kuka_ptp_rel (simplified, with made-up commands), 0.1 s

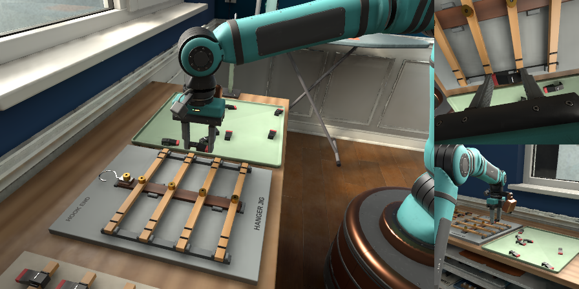R joints -14 20 83 0 76 109, 833 192 85, 0 -1 -100, 100 -9 0, 49. Base. Camera 738 764 467, 7 -83 -55, -99 -12 4

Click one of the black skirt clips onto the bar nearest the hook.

PTP_REL {A1 -1.12, A2 1.80, A3 -2.77, A4 0.23, A5 1.07, A6 1.52}
GRIP(38.8)
